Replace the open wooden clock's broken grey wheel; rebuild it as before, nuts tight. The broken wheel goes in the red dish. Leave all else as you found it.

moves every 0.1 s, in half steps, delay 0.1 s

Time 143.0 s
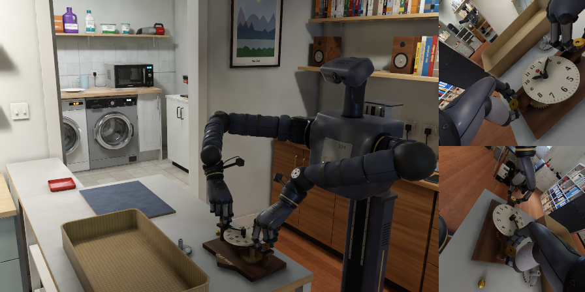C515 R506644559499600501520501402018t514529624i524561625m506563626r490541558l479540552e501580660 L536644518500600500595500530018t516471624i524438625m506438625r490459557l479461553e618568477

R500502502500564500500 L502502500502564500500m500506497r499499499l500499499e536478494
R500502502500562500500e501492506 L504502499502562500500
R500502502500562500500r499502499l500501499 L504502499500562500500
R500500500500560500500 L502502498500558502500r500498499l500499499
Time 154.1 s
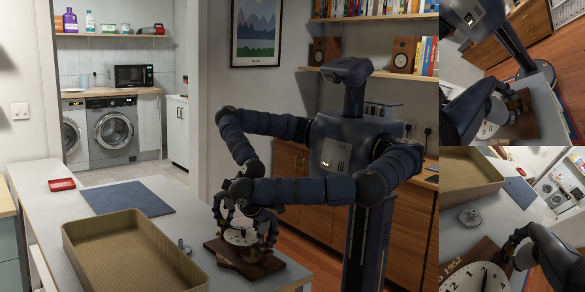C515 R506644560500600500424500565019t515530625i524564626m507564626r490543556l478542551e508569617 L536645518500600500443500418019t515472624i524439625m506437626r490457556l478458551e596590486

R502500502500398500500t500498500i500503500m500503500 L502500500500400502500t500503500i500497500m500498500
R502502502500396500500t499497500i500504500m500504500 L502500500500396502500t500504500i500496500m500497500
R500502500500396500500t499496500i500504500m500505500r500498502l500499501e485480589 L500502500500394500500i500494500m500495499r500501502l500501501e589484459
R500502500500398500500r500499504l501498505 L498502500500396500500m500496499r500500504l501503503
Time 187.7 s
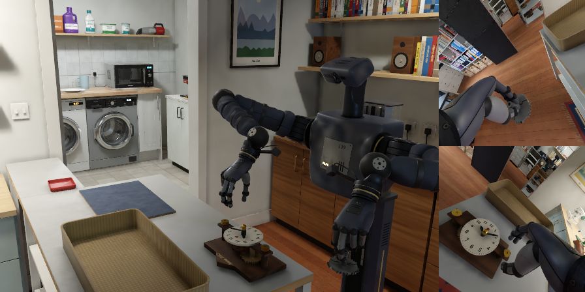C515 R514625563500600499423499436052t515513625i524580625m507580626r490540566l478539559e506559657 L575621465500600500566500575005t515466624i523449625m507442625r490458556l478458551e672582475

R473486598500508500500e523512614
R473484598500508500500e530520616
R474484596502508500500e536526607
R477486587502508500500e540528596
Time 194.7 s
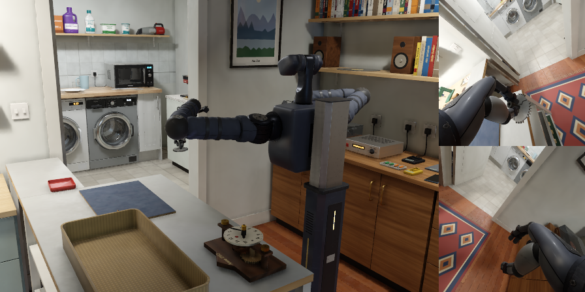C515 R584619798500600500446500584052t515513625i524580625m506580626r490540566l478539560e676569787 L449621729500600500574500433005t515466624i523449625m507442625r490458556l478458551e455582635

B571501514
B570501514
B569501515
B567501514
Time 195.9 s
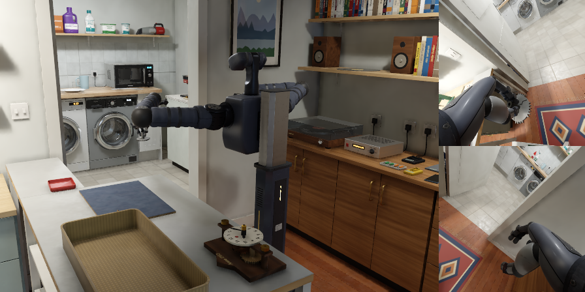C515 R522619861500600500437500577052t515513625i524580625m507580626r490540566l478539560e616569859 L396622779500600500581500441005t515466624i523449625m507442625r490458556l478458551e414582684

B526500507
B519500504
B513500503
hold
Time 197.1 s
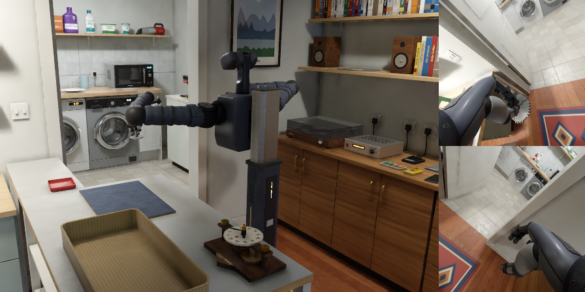C515 R513619869500600500435500576052t515513625i524580625m506580626r490540566l478539560e609569867 L388621784500600500582500443005t515466624i523449625m507442625r490458556l478458551e409582689

L478508456500486500500
L466512432500476500500
L458512415500470500500
L454514406500468500500
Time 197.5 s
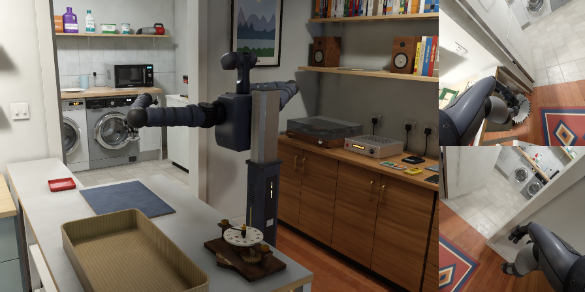C515 R513619870500600500435500576052t515513625i524580625m506580626r490540566l478539560e609569867 L383623773500600500589500455005t515466624i523449625m507442625r490458556l478458551e414585679

L454514404500468500500
L452514404500468500500
L452516404500468500500
L452516404498468500500
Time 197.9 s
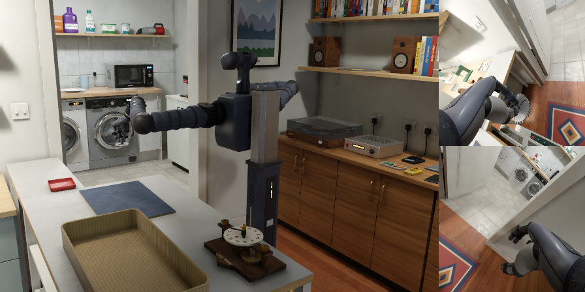C515 R513619869500600500435500576052t515513625i524580625m507580626r490540566l478539560e609569867 L372626752500600500597500478005t515466624i523449625m507442625r490458556l478458551e423588668

L451514402498466500500e534516468
L453514402500466500500e531518473
L454514404500468500500e529514475
L452514404498468500500
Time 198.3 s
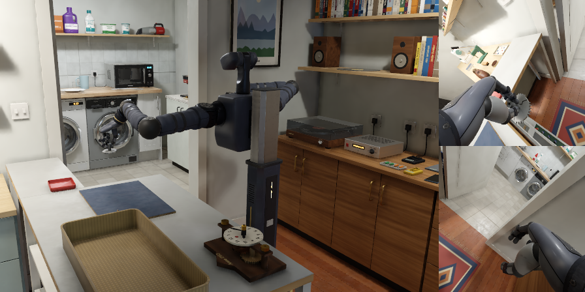C515 R513619869500600500435500576052t515513625i524580625m506580626r490540566l478539560e609569867 L362628730500600501600500503005t515466624i523449625m507442625r490458556l478458551e430592661

L452516404498468500500
L452516404500468500500
L452514404500466502500
L455512408498468502500e505508497
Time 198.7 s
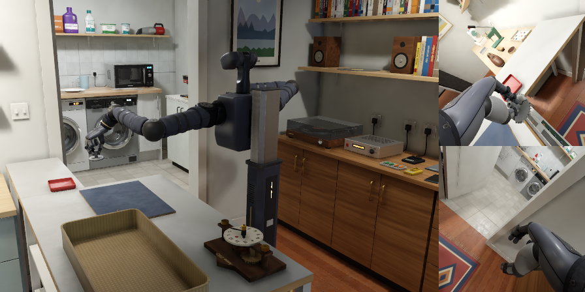C515 R513619869500600500435500576052t515513625i524580625m506580626r490540566l478539560e609569867 L351631708501600500596499528005t515466624i523449625m507442625r490458556l478458551e433592659

L458512415498472500500
L467510436500478500500
L478508456500484500500
L489504478
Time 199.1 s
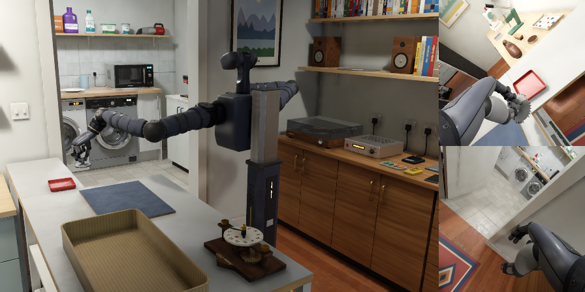C515 R513619869500600500435500576052t515513625i524580625m506580626r490540566l478539560e609569867 L343633692500600501589499546005t515466624i523449625m507442625r490458556l478458551e433592659

L499502494498498502500
hold
hold
L484512502
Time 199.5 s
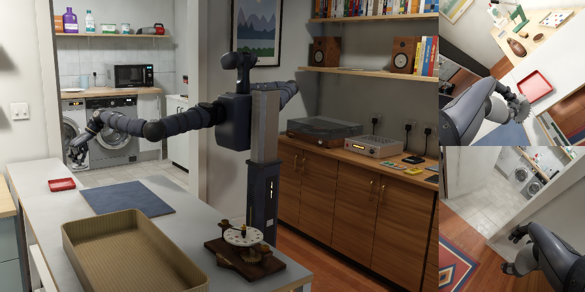C515 R513619869500600500435500576052t515513625i524580625m506580626r490540566l478539560e609569867 L342634690499600500588500548005t515466624i523449625m507442625r490458556l478458551e433592659

L466522502
L448530504
L437536504
L433540505
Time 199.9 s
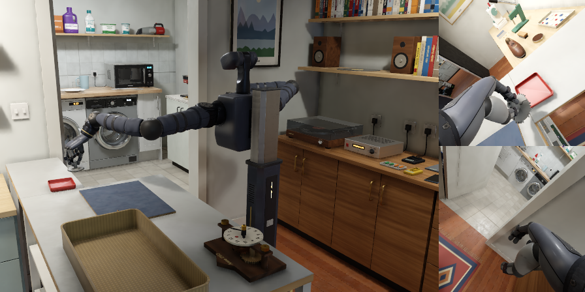C515 R513619869500600500435500576052t515513625i524580625m506580626r490540566l478539560e609569867 L333638690500600500588500548005t515466624i523449625m507442625r490458556l478458551e426590665

L435540504
L445540502
L459544501
L478546501
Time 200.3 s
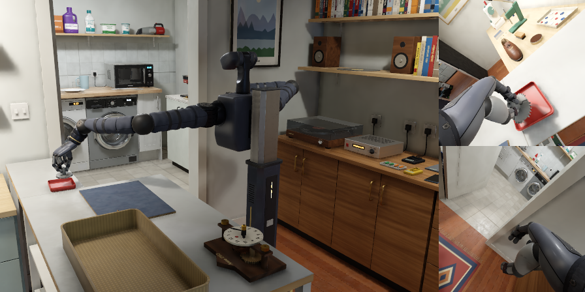C515 R513619869500600500435500576052t515513625i524580625m507580626r490540566l478539560e609569867 L320647691500600500588500548005t515466624i523449625m507442625r490458556l478458551e417588675

L492546502
L498538500
L500526500
L500514500
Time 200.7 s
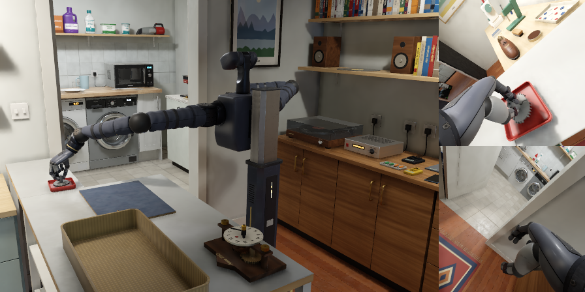C515 R513619869500600500435500576052t515513625i524580625m507580626r490540566l478539560e609569867 L318656691500600500588500548005t515466624i523449625m507442625r490458556l478458551e415588678

hold
hold
L500506500
L500508500
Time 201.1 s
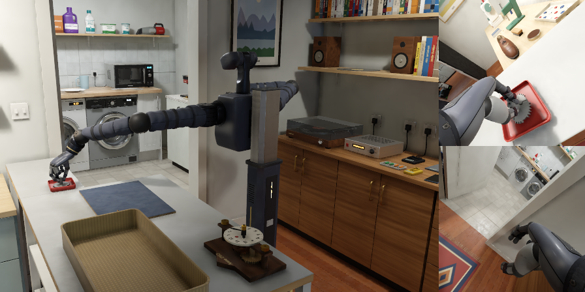C515 R513619869500600500435500576052t515513625i524580625m506580626r490540566l478539560e609569867 L318657691499600500588500548005t515466624i523449625m507442625r490458556l478458551e415588678

hold
hold
hold
Lt500497500m500503499
Lt500499500i500499500m500500501
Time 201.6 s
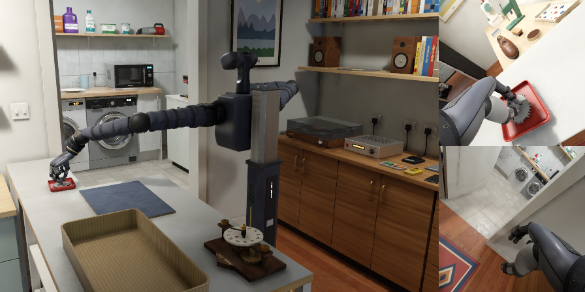C515 R513619869500600500435500576052t515513625i524580625m507580626r490540566l478539560e609569867 L318657691499600500588501548005t515466624i523449625m507443625r490458556l478458551e414588678

Lt500501500i500498500m500498500
Lt500502499i500497500m500497499
L500492498t500504499i500496500m500496499
L500474500t500508500i500488500m500493500r500501502l500501501
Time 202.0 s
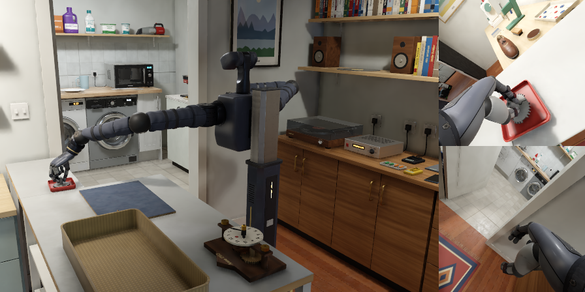C515 R513619869500600500435500576052t515513625i524580625m506580626r490540566l478539560e609569867 L318657691500600500588500548010t515468624i523446625m507440625r490458556l478458551e415588678

L502462500t500515501i500479501m500486501r500503503l501502505
L504458501t500517500i500477500m500483500r500501506l500501503
L515456503t500511500i500485500r500501504l501501505
L530454508l501501504
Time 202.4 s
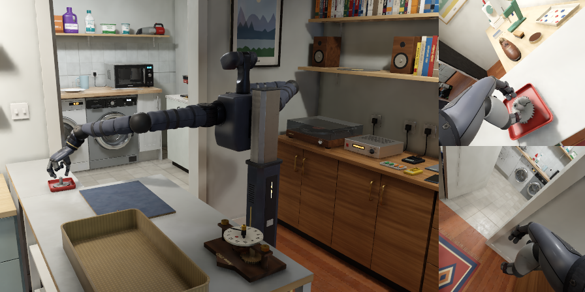C515 R513619869500600500435500576052t515513625i524580625m507580626r490540566l478539560e609569867 L319649691499600500588500548046t515484624i523423625m507423625r490460561l478459555e417588675

L554452511r500500502
L573450514r500500502e544514451
L579450515r500500502l500500501e545522455
L573456514r500500502e537520465
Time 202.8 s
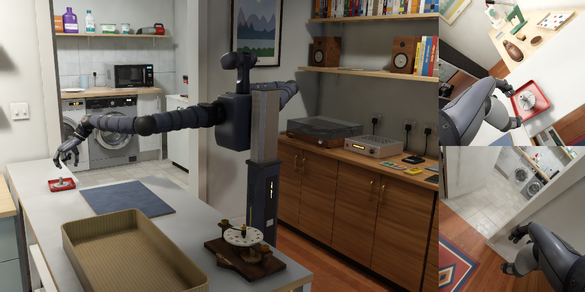C515 R513619869500600500435500576052t515513625i524580625m507580626r490540566l478539560e609569867 L332637694499600500588501548052t515487624i523420625m507420625r490460564l479460559e426591664

L554468512r500500502e524508478
L537480508
L519492504
hold
